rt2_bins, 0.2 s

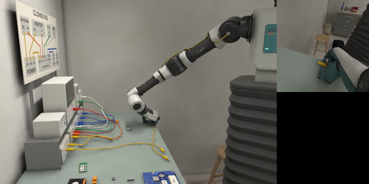R -11 -629 -3, -38 -34 -86, -67 74 0, 10, tips 18 29 107, 18 65 108, 7 43 74, -10 40 66, -21 39 59. Base. Camera 1089 73 470, -79 -57 -21, -58 81 0

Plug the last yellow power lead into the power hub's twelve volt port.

0 128 128 128 128 128 128 247 128 132 128 129 125 128 128 128 128 128 128 128 128 128 128 128 128 128
